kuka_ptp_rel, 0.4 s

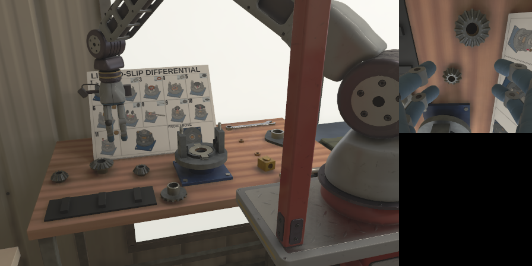R joints -41 51 77 0 52 40, 731 439 133, 0 -1 -100, 100 1 0, 72, tips 18 -44 146, 18 44 146, -18 44 147, -18 -45 146. Torso joints 515. Base. Camera -237 421 496, 90 -21 -37, -24 -97 -2

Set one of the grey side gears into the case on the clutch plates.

PTP_REL {A1 -2.08, A2 9.07, A3 -10.92, A4 0.00, A5 1.84, A6 2.08}
GRIP(72.0)
